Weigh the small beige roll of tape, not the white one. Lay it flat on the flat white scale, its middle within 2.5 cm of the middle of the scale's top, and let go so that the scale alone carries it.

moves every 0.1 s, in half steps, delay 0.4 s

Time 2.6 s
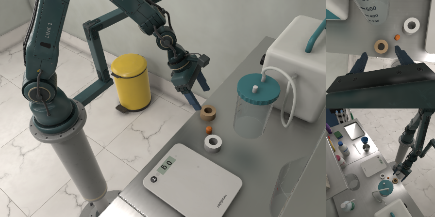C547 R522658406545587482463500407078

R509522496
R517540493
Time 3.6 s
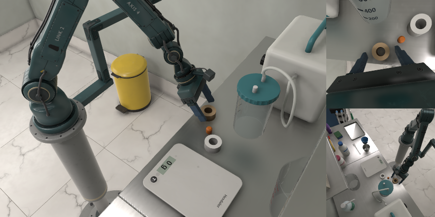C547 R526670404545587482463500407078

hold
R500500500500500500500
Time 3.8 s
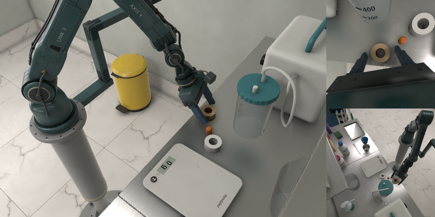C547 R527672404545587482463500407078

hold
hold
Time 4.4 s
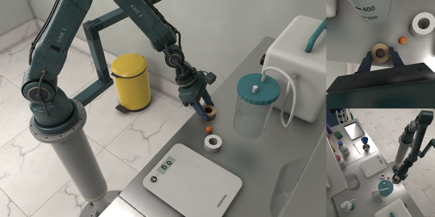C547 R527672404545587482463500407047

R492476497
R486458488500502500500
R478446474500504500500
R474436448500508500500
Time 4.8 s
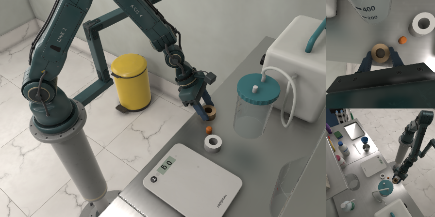C547 R527672404545587482463500407047

R470436422500510500500
R468448403500512500500
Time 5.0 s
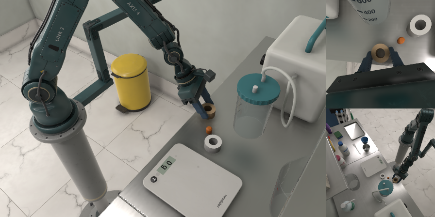C547 R526669404545587482463500407047

R471460393500514500500
R472474386498516501500
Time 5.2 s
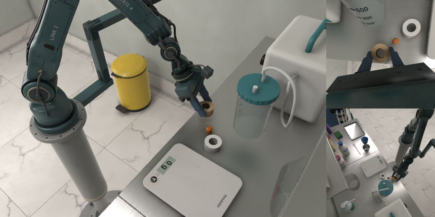C547 R524663400545587481461500408047

R476482384498516501500
R477492382500516500500
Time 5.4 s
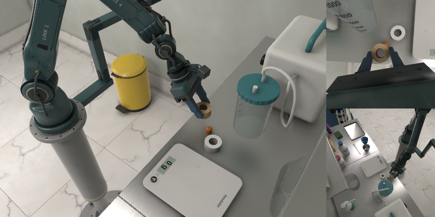C547 R520656392544587480458501409047

R477502382500516500500
R478520386500514500500
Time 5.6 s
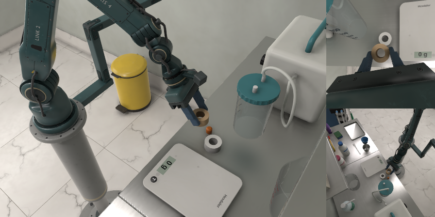C547 R518653381543587478453501412047

R481534397498514501500
R487546421498510501500
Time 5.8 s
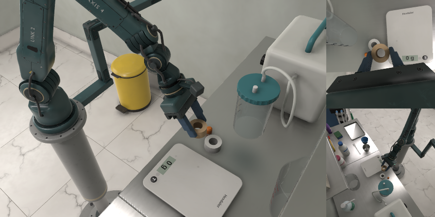C547 R515651369542587475448500414047

R492552449499508498500
R496546474
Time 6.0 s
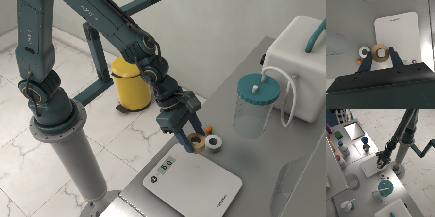C547 R513652357540587473444501417047

R498534490500502500500
R499518498
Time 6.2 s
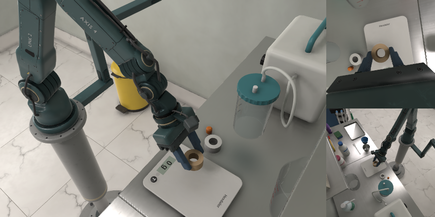C547 R511656347539587471440500420047

hold
hold
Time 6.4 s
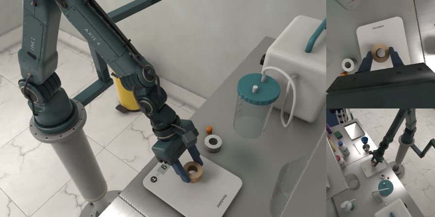C547 R510661343539587470438501421047

hold
R501502502
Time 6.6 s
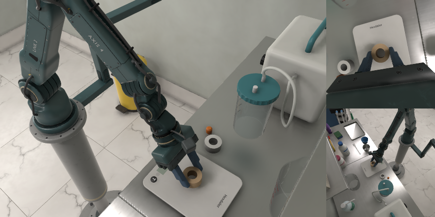C547 R510664342539587470438500422047

R501504502
R500508500
R500508500
R500508500
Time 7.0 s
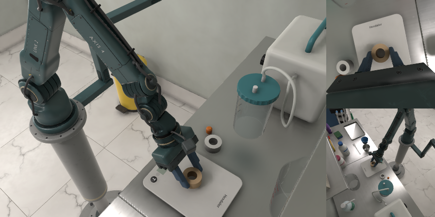C547 R510665342538587470438500422047

R500508500
R500508500
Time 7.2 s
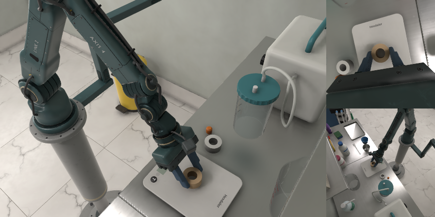C547 R510665342538587470438500422047

R500506500
R500506500
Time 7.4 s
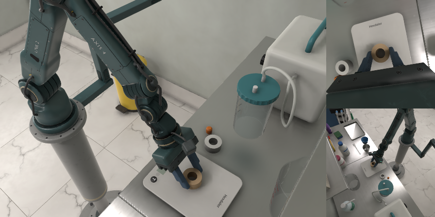C547 R510666342538587470438500422047

R500506500
R500500500
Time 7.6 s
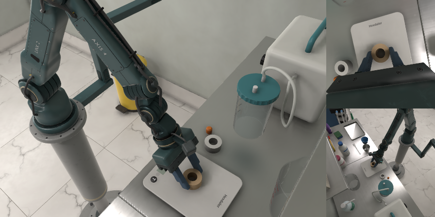C547 R510667342538587470438500422047

hold
hold
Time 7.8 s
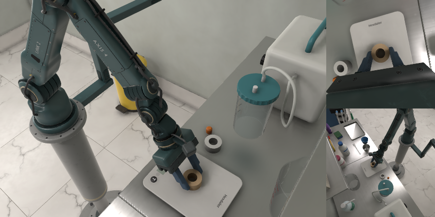C547 R510667342538587470438500422047

hold
hold
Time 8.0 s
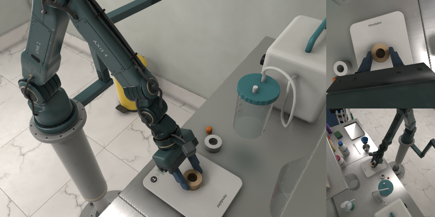C547 R510668342539587470438500422047

hold
R500500500500500500531
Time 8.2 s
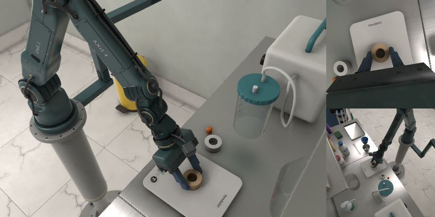C547 R510668342538587470438500422047

hold
hold
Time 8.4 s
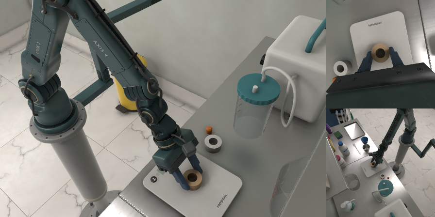C547 R510668342538587470438500422047

hold
hold
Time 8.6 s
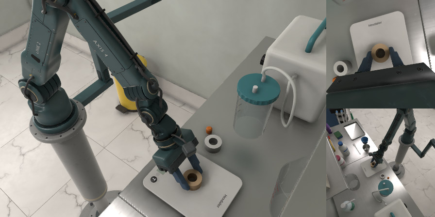C547 R510668342538587470438500422047

hold
R500498500
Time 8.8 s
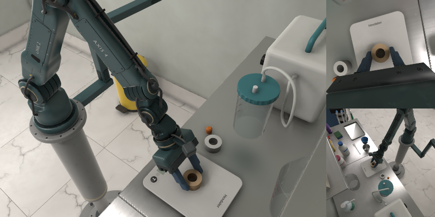C547 R510668342538587470438500422061

R498490501
R495478504
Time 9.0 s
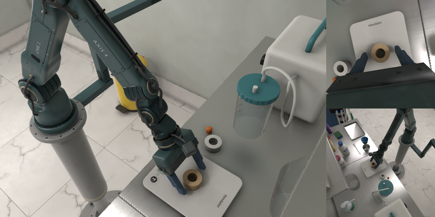C547 R510668342538587470438500422078

R490462508
R486444512
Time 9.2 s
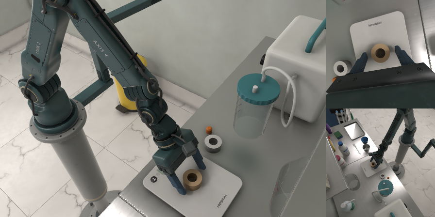C547 R510668342538587470438500422078

R478428516
R475420519
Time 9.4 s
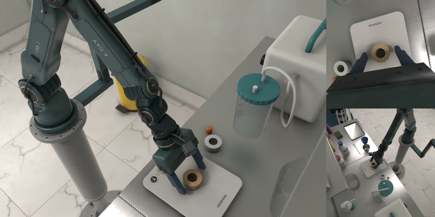C547 R510667342539587470438500422078

R475424519
R480438515
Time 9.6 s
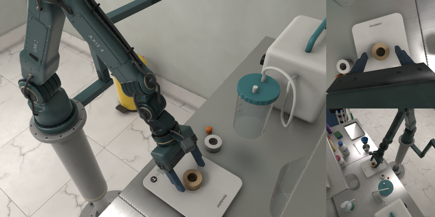C547 R509663343538587470438500422078

R485456511
R492472508
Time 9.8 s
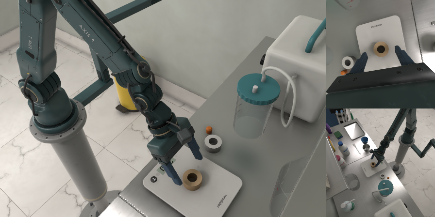C547 R507656344539587470438500422078

R497488503
hold
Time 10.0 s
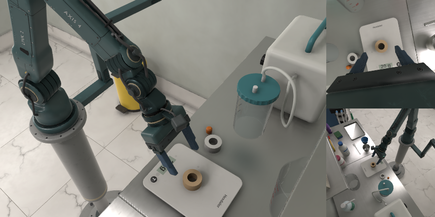C547 R505648346539587470438500421078

hold
hold
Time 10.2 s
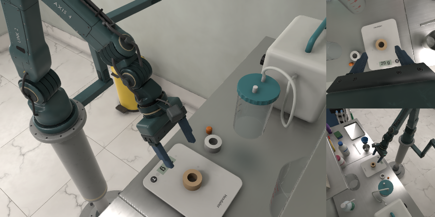C547 R503643348539587470438500422078

hold
hold
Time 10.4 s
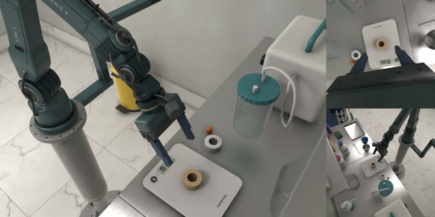C547 R503642348539587470438500422078

hold
hold
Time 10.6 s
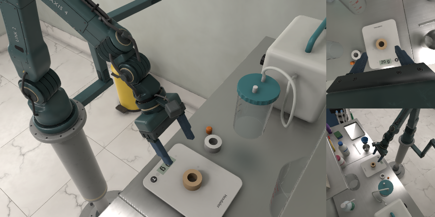C547 R503642348538587470438500422078

hold
hold
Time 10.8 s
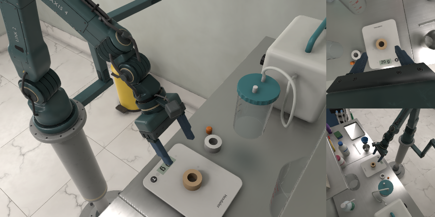C547 R503642348538587470438500422078

hold
hold
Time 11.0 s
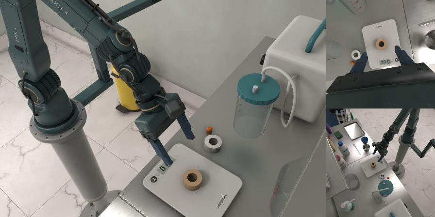C547 R503642348538587470438500422078

hold
hold
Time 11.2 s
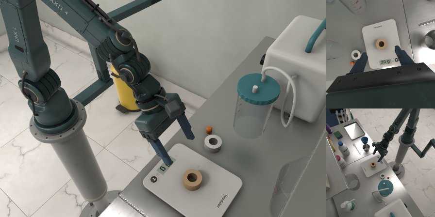C547 R503642348538587470438500422078

done
